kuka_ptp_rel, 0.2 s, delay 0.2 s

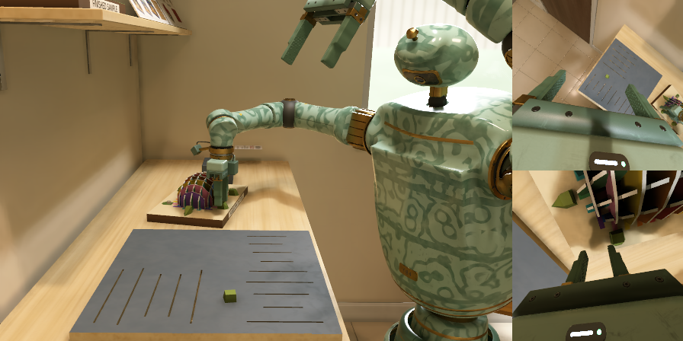R joints 117 82 -103 110 -122 106 35, 455 -440 65, 1 1 -100, -65 -76 -1, 37. L joints 154 22 -86 80 150 -129 106, 522 107 473, 53 0 -85, 0 -100 0, 110. Torso joints 198. Base. Camera 916 751 490, -42 -87 -26, -90 43 2

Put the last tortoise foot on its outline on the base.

R: PTP_REL {A1 -2.37, A2 -7.09, A3 2.43, A4 0.23, A5 0.11, A6 -0.17, A7 14.07}
